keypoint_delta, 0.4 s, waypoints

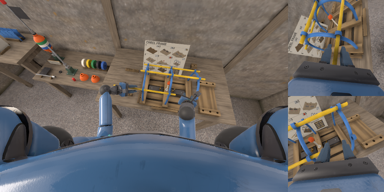R 302 622 315, 38 57 72, 88 0 -47, 40. L -70 668 405, 79 49 37, -12 71 -69, 30. Base. Head 0 63. Camera 874, 0 89 45, 100 0 0

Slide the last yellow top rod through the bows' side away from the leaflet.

R500500500499500500499500500 L349500528501500500501501500 B500500500 E499500
